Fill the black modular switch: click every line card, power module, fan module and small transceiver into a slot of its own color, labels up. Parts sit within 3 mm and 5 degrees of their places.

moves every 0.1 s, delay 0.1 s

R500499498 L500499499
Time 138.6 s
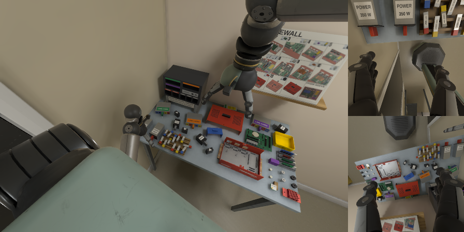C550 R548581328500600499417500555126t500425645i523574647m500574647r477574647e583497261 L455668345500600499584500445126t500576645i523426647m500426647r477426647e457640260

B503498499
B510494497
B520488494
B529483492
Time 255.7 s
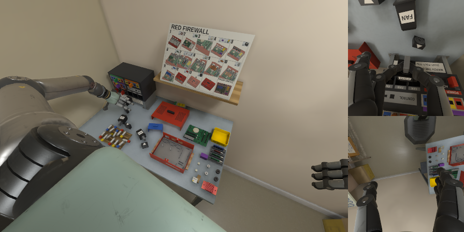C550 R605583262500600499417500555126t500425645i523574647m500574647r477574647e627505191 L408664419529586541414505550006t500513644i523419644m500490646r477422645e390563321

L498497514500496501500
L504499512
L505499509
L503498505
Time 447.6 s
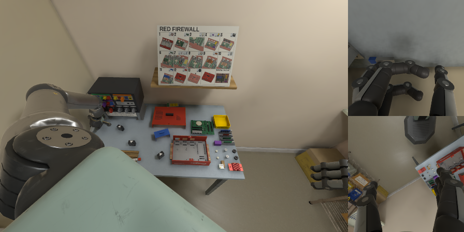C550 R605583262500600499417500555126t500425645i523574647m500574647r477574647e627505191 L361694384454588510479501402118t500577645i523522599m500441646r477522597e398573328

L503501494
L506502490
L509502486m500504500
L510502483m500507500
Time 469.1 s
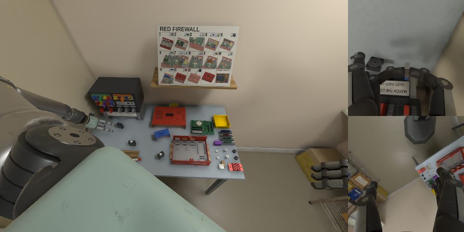C550 R606583262500600499417500555126t500425645i523574647m500574647r477574647e627505191 L379685379515593533404505529005t500514628i523410639m500492631r477410639e384554314

L517503486495535498500i500502501m500505497r500502501
L512502488496535499500t500496499i500504502m500506497r500503502
L510502490497534498500t500496498i500507504m500507496r500504503
L509502492498533498500i500507504r500505503
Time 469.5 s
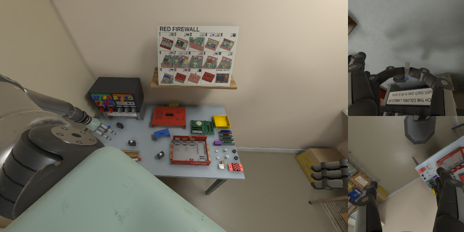C550 R606583262500600499417500555126t500425645i523574647m500574647r477574647e627505191 L385687373529594515432510572005t500514629i523412640m500492630r477412640e386558316

L508503495499528497500i500507504r500503502
L507503497500522497500i500505503r500501500
L506502497501516497500i500504502r500501500
L506502497501512497500
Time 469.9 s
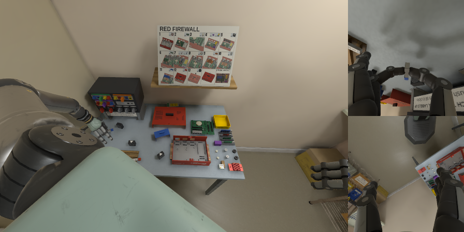C550 R606583262500600499417500555126t500425645i523574647m500574647r477574647e627505191 L388689371536593502461513591004t500514628i523419644m500492630r477415642e388563319

L506502495500514497500t500497499m500506497r500503502
L508503493500519496500t500498499i500498499m500503498r500503501
L507503489499526495500i500494497r500499499e517516515
L504502484498532495500i500492496r500496497
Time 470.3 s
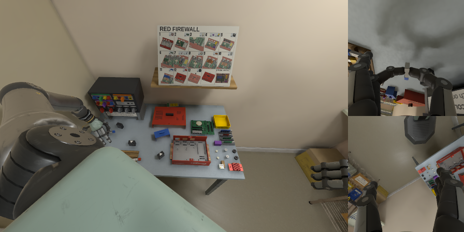C550 R606583262500600499417500555126t500425645i523574647m500574647r477574647e627505191 L391690370541591494484514598005t500514629i523421645m500492630r477418643e391568322

L500497484498534497500i500492496m500504498r500494497
L495495480497535499500i500496497m500505498
L490492479497534500500i500500499m500506497r500499500
L487491479498531501500t500497499i500502501r500503502e515503513
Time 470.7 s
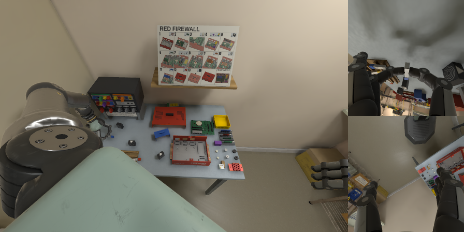C550 R606583262500600499417500555126t500425645i523574647m500574647r477574647e627505191 L391690361534588468538517591005t500514629i523413641m500491631r477413640e402573331

L488494482498526501500i500504502e513505508
L491501486498519501500i500504502e511507506
L495512492499511501500i500504502r500502501e512517504
L498521496500505501500t500498499i500499500m500503498r500500499e515527502
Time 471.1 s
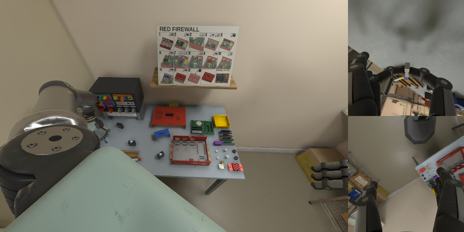C550 R605583262500600499417500555126t500425645i523574647m500574647r477574647e627505191 L386689355520588457566520572005t500514629i523417642m500492631r477415642e406576333

L500522498i500496498r500498499
L501518499i500494497r500496497
L501513499i500495497r500496497
L500509498
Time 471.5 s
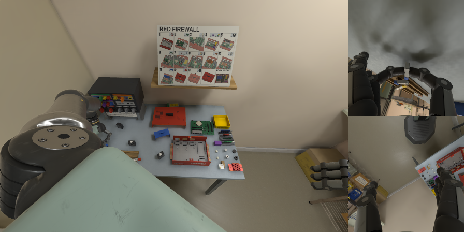C550 R605584262500600499417500555126t500425645i523574647m500574647r477574647e627505191 L386698354519588456568520571005t500514629i523415641m500491631r477414641e410584333

L500504498
L500501499i500498499m500504498r500498499
Li500499500m500505498r500499500
Li500501501r500501501
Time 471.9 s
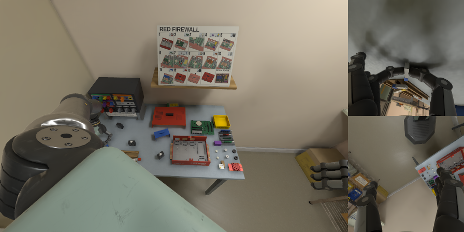C550 R605584262500600499417500555126t500425645i523574647m500574647r477574647e627505191 L385700354519588457568520571005t500513628i523411639m500491630r477412639e411588333

Lt500498499i500504502m500506497r500504503
Lt500497499i500503502m500507496r500506504
Lt500498499m500506497r500504502
L500499499t500499500i500499499m500502499r500499499
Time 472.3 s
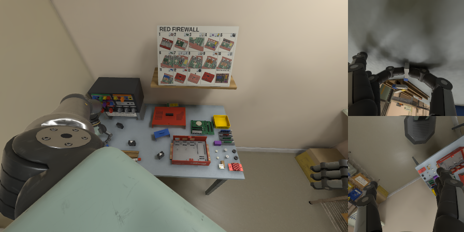C550 R605584262500600499417500555126t500425645i523574647m500574647r477574647e627505191 L385700354519588457568520571004t500513628i523413641m500491630r477415642e411588333

L501498500t500501500i500498499m500500501r500496497
L503498501m500499500
L505498501t500501500m500499500
L506498501t500502500m500499500
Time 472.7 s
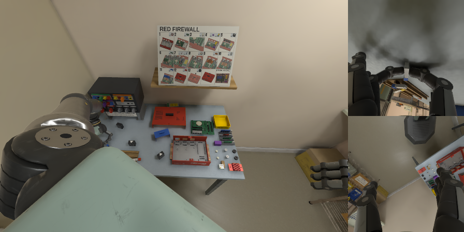C550 R605584262500600499417500555126t500425645i523574647m500574647r477574647e627505191 L386700355519588457568520571007t500514628i523411640m500490631r477412640e412587333

L506497502t500504500m500497500
L505497502t500507500i500496497m500491499r500495497
L504497502t500509500i500492494m500489499r500491494
L504497503t500506501i500491493r500489493
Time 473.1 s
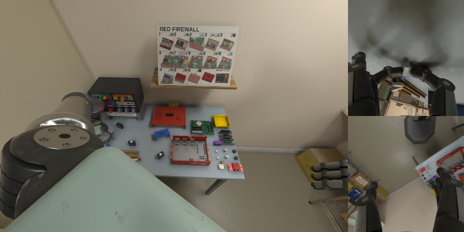C550 R605584262500600499417500555126t500425645i523574647m500574647r477574647e627505191 L388700356519588457568520571016t500519628i523409639m500485630r477409638e413587334

L504496503i500491493r500492494
L503496502i500493495m500498501r500494495
L503495501
L502493500i500498498
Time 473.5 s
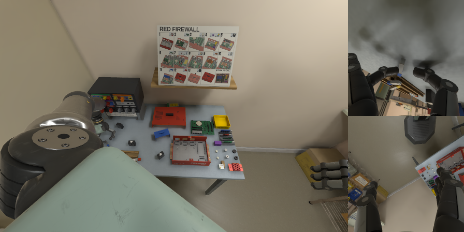C550 R605584262500600499417500555126t500425645i523574647m500574647r477574647e627505191 L390698358519588457568520571028t500523629i523399630m500478630r477399631e414586334

L501490499
L500487498i500498498
L499485496
L499489496i500497497
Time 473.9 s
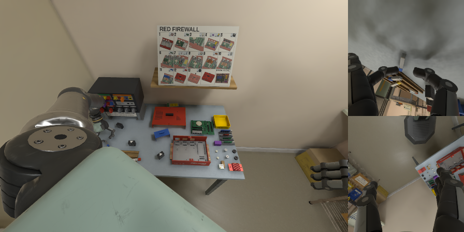C550 R605584262500600499417500555126t500425645i523574647m500574647r477574647e627505191 L390693358519588457568520571028t500524629i523400631m500478631r477398629e410580335

L500494498
hold
hold
hold
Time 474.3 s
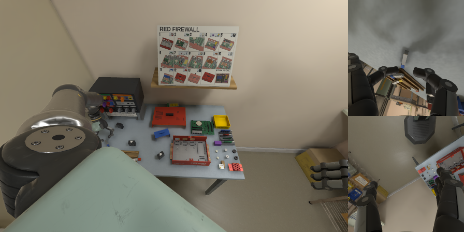C550 R605584262500600499417500555126t500425645i523574647m500574647r477574647e627505191 L390692358519588457568520571028t500524629i523400631m500478631r477398629e410579335

L501505493501502501500
L502510488501503502500
L501511489501502502500
L500511493501502501500
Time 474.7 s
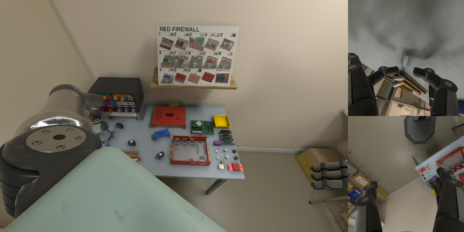C550 R605584262500600499417500555126t500425645i523574647m500574647r477574647e627505191 L390695355516589457569521569028t500524629i523400631m500478631r477398629e408578334

L501510497
L502508499
L502504501
L503500501
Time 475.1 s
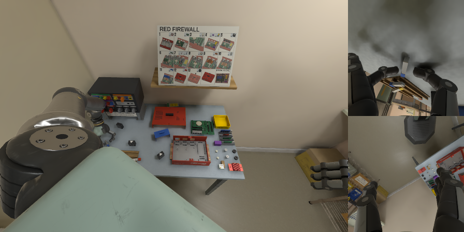C550 R605584262500600499417500555126t500425645i523574647m500574647r477574647e627505191 L390699354515589457570521568028t500523629i523400631m500478631r477398629e409581334

L503499501
L504498502
L504498502
L504497502
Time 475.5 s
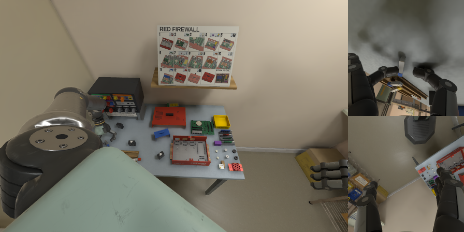C550 R605584262500600499417500555126t500425645i523574647m500574647r477574647e627505191 L392699356515589457570521568027t500523629i523400631m500478631r477398629e410582334

L504497502
L504498502
L504498501
L504498501
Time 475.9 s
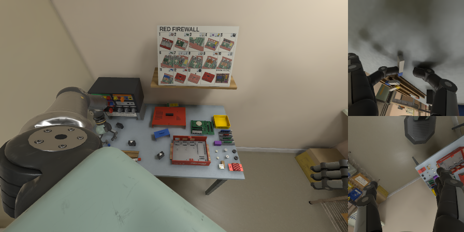C550 R605584262500600499417500555126t500425645i523574647m500574647r477574647e627505191 L393699357515589457570521568028t500523629i523400631m500478631r477398629e411582335

hold
L501498499
L500492498
L500487498
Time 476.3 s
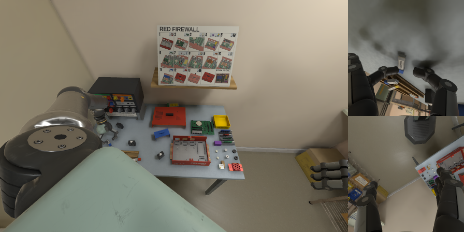C550 R605584262500600499417500555126t500425645i523574647m500574647r477574647e627505191 L394698357515589457570521568028t500523629i523400631m500478631r477398629e412582335

L500484498
L500486498
L500491498
hold
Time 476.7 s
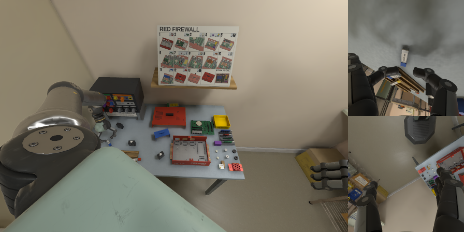C550 R605584262500600499417500555126t500425645i523574647m500574647r477574647e627505191 L394693357515589457570521568028t500523629i523400631m500478631r477398629e408576335

hold
hold
L504493489500498501500t500499500i500498498m500502499
L508488480501496501500t500497499i500499499m500506498r500502502
L508487481502490502500t500499499i500498498m500502499r500499500
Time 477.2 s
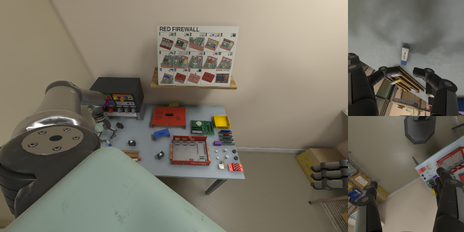C550 R605584262500600499417500555126t500425645i523574647m500574647r477574647e627505191 L394692356515589457569522569027t500523629i523400631m500478631r477398629e405574333

L505490486503483503500t500499500i500496496m500500501
L503494492504475504500i500496496m500498501
L501496496505470506500
L500497499505467506500
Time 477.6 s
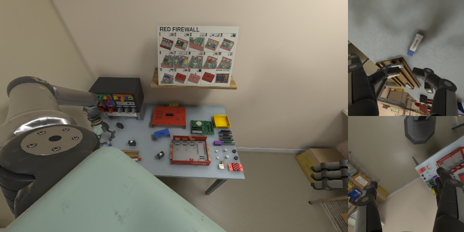C550 R605584262500600499417500555126t500425645i523574647m500574647r477574647e627505191 L397688351520592465549521584024t500522629i523400632m500480631r477398630e393564324

L499497498505466506500r500498498
L499497497506465507500
L500497497506465507500
L500497497506465507500
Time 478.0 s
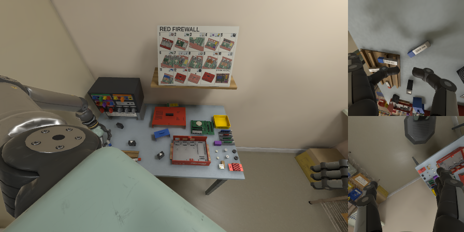C550 R606584262500600499417500555126t500425645i523574647m500574647r477574647e627505191 L397687351523596487494515599025t500522629i523400632m500480631r477399631e383555312

L500497498505466506500e488491481
L500497499505465505500
L501498499504465505500
L500498498503465504500
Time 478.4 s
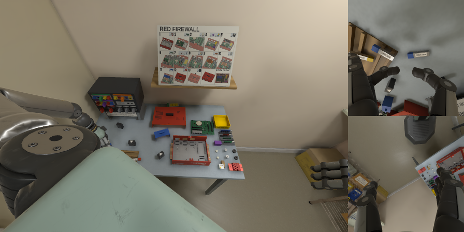C550 R606583262500600499417500555126t500425645i523574647m500574647r477574647e627505192 L396686351516599504445505583025t500522629i523400632m500480631r477399631e379551305

L500497498503465503500
L500497498503465502500e494500488
L500497498503464502500
L501498499503464501500
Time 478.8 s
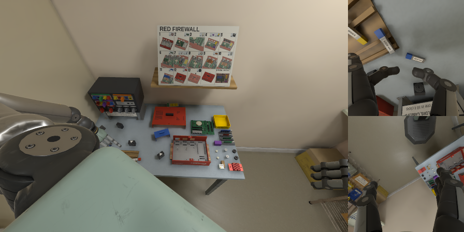C550 R606584262500600499417500555126t500425645i523574647m500574647r477574647e627505191 L396685351508599514413500550025t500522629i523400632m500480631r477399631e377550301

L500498498503465500500
L500498499503465500500
L500497499502465500500
L500497499502464500500
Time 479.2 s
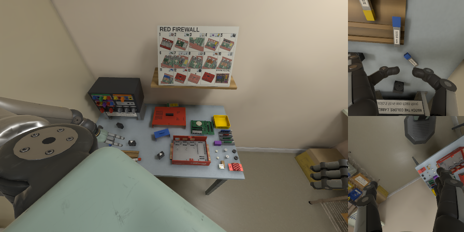C550 R606584262500600499417500555126t500425645i523574647m500574647r477574647e627505192 L396685352498598520400498499025t500522629i523400632m500480631r477399631e376551299

L500498500503465500500e501505502
L501498500503469500500
L500500499502473500500
L499509499501480500500
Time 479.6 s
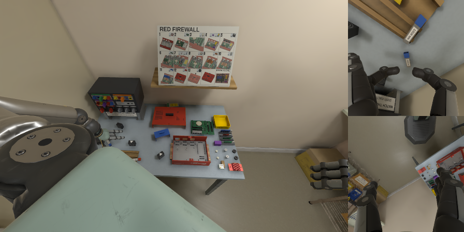C550 R606584262500600499417500555126t500425645i523574647m500574647r477574647e627505192 L395684352487597520416500446025t500522629i523400632m500480631r477399631e377553301

L499519500501488500500
L500522500501494500500e512507526
L500520499e513506523
L500513497
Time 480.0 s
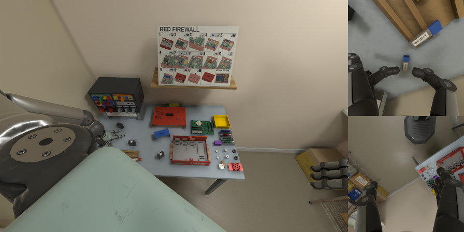C550 R606584262500600499417500555126t500425645i523574647m500574647r477574647e627505192 L395691352484597519426501433025t500522629i523400632m500480631r477399631e381555308

L500504499
hold
hold
hold
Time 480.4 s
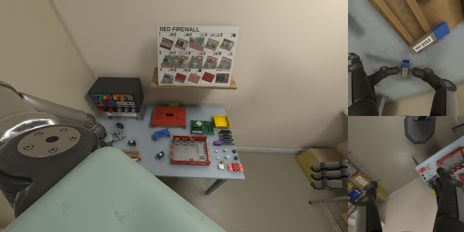C550 R605584262500600499417500555126t500425645i523574647m500574647r477574647e627505191 L395695352484597518426501433025t500522629i523400632m500480631r477399631e383557312

hold
L500505502500501500500
L499511503
L499513501500501501500
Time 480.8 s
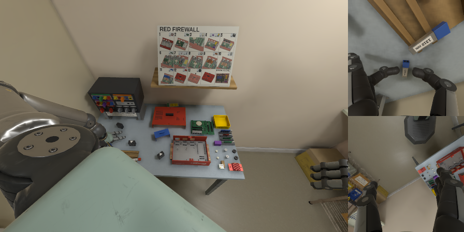C550 R606584262500600499417500555126t500425645i523574647m500574647r477574647e627505192 L395696353485597519426501433025t500522629i523400632m500480631r477399631e383557313

L499511500
L500506499500500500500
Li500496497
hold
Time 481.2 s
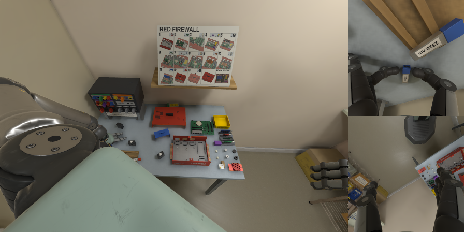C550 R605584262500600499417500555126t500425645i523574647m500574647r477574647e627505192 L395700353485597519425501434025t500522629i523398630m500480631r477399631e385560316

Li500498498
Lt500501500i500501500
hold
Lt500499500i500502502m500501500r500498498
